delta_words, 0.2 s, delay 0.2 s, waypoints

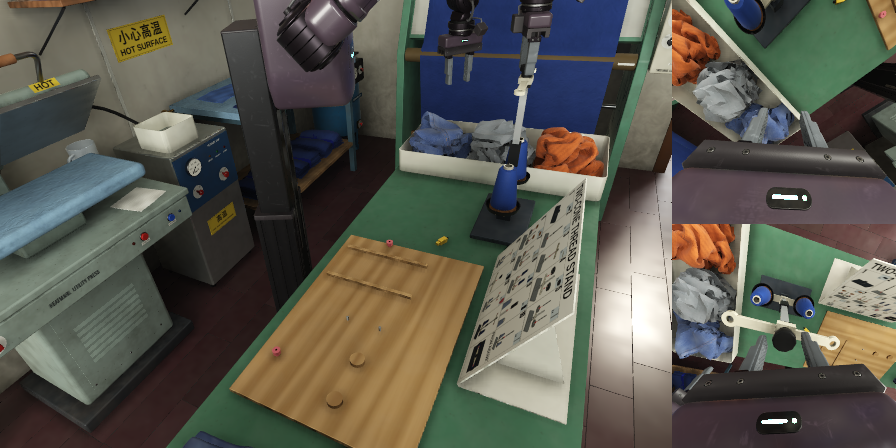R 422 312 1042, 0 100 0, -14 0 -99, 49. L 315 391 1250, 0 100 0, -96 0 -27, 46. Base. Camera 756, -5 57 82, 100 9 0

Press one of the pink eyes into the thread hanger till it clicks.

R left 16 up 37 near 20 tipaway 0 L left 42 down 88 near 25 tipaway 0 close 10 B500500500
